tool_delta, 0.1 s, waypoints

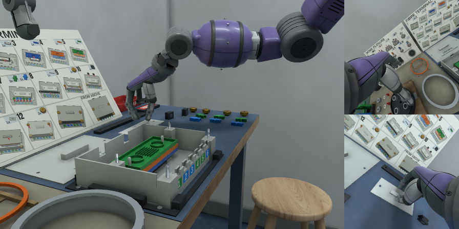R -84 210 799, 0 100 0, -90 0 43, 20, tips 15 30 124, 23 65 125, 6 65 125, -10 40 66. L -162 -10 261, 0 100 0, 90 0 -43, 96, tips 15 12 123, 21 -106 124, 4 -106 125, -13 -107 122. Base. Camera 245, 0 25 97, 100 1 0

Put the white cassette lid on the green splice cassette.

R500500507500500500499t500500500i500500500m500499500r500500501 B500500500
